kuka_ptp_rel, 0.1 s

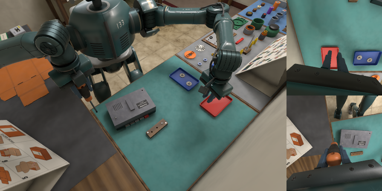R joints 124 41 -91 105 -58 104 -133, 378 -160 248, -2 -1 -100, -35 94 0, 32. L joints 104 48 -97 85 -81 95 -49, 513 285 111, -1 0 -100, -100 -7 1, 18. Torso joints 264. Base. Camera 756 -77 676, -53 18 -83, 39 92 -5

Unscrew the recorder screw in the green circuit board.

R: PTP_REL {A1 1.21, A2 4.23, A3 -0.09, A4 2.97, A5 0.75, A6 1.19, A7 2.28}
R: GRIP(0.5)
